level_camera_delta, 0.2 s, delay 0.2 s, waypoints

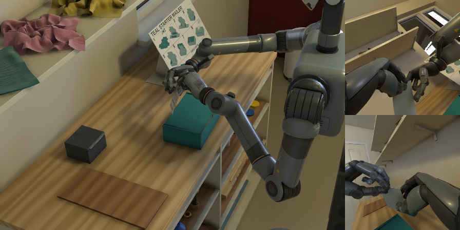R -41 1062 1580, -16 48 -86, -89 -44 -8, 19, tips 17 29 123, 25 65 125, 6 65 124, -13 40 67. L -8 1017 1553, -54 57 62, 37 82 -43, 0, tips 16 -42 122, 24 -52 124, 6 -53 123, -13 -42 58. Base. Camera 1248, -3 60 80, 100 5 0

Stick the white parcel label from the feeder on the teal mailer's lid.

R498508485500501500489t500506500i499492500m500494500r500500500 L501499499499500500501t501498500i500503499m500499500r500500500 B500500499
